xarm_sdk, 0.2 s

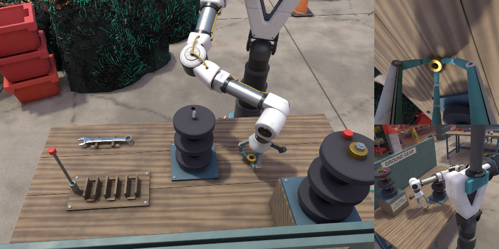R 499 52 16, -23 -9 -97, 75 -65 -12, 34, tips 0 -26 199, 18 10 199, -20 12 199. Base. Camera 1242 7 971, -65 -20 -73, -28 96 -1
arm.set_servo_cartesian([499.1, 52.4, 16.4, -173.1, 12.1, 50.6])
arm.set_gripper_position(165)
arm.move_thumb(0.0, -25.8, 199.0)
arm.move_index(18.0, 10.4, 198.9)
arm.move_middle(-20.2, 11.8, 199.3)
base.move(0.0, 0.0, 0.0)

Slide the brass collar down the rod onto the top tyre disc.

arm.set_servo_cartesian([499.7, 52.5, 16.4, -173.1, 12.2, 50.6])
arm.set_gripper_position(92)
arm.move_thumb(0.0, -9.6, 194.9)
arm.move_index(-1.0, -0.5, 191.9)
arm.move_middle(1.8, -0.1, 191.2)
base.move(-0.2, -0.1, 0.0)
